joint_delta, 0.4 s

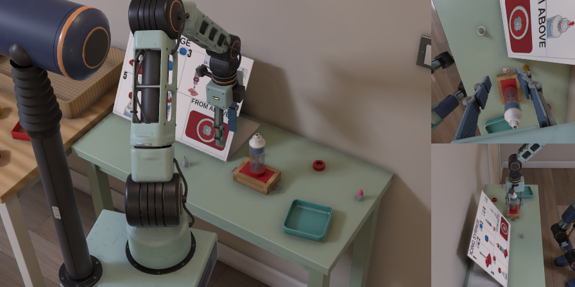R joints -16 35 -20 105 17 43 88, 518 1 921, 1 0 -100, 98 -19 1, 58. Torso joints 381. Base. Camera -867 -442 2191, 70 24 -67, 29 -95 -3

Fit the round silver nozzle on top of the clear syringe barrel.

R505530623508411438203500 B500500500
